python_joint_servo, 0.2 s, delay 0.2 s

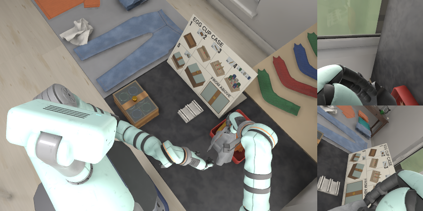R joints 53 38 -24 107 104 -105 29, 471 -96 367, 2 3 -100, 48 88 4, 0, tips 15 36 103, 17 49 105, 3 47 104. L joints 24 1 -56 107 13 -86 4, 384 -99 186, 64 20 -74, -29 96 0, 32, tips 13 -17 104, 18 -62 105, 3 -61 105. Torso joints 340. Base. Camera 87 -229 1228, 24 36 -90, 82 -57 0
right.servo_j([0.926, 0.668, -0.420, 1.863, 1.821, -1.835, 0.509])
right.gripper.move(0.000)
right.move_thumb(0.015, 0.036, 0.103)
right.move_index(0.017, 0.049, 0.105)
right.move_middle(0.003, 0.047, 0.104)
left.servo_j([0.421, 0.017, -0.969, 1.874, 0.234, -1.502, 0.076])
left.gripper.move(0.032)
left.move_thumb(0.013, -0.017, 0.104)
left.move_index(0.018, -0.062, 0.105)
left.move_middle(0.003, -0.061, 0.105)
torso.move(0.340)
base.move(0.000, 0.000, 0.000)

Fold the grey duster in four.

right.move_thumb(0.015, 0.049, 0.098)
right.move_index(0.017, 0.038, 0.101)
right.move_middle(0.003, 0.043, 0.102)
left.servo_j([0.446, 0.036, -0.943, 1.849, 0.257, -1.467, 0.059])
